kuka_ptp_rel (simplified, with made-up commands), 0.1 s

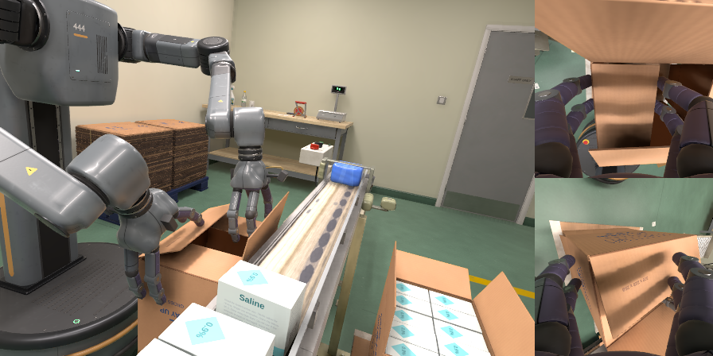R joints 76 71 -108 83 -48 56 80, 590 -307 680, 5 58 -81, 2 81 58, 151, tips 22 -87 176, 22 87 176, -22 88 176, -22 -87 176. L joints 91 2 -118 72 93 -58 158, 708 -118 683, 16 -6 -99, -6 -100 6, 97, tips 22 59 176, 22 -56 176, -22 -56 176, -22 57 176. Torso joints 511. Camera 887 -823 1031, -21 94 -28, 96 25 12

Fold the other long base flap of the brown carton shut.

R: PTP_REL {A1 -0.84, A2 -1.18, A3 0.06, A4 -1.65, A5 0.92, A6 0.42, A7 -0.97}
L: PTP_REL {A1 -0.05, A2 -0.04, A3 0.01, A4 -0.12, A5 0.03, A6 -0.01, A7 -0.08}
L: GRIP(82.1)
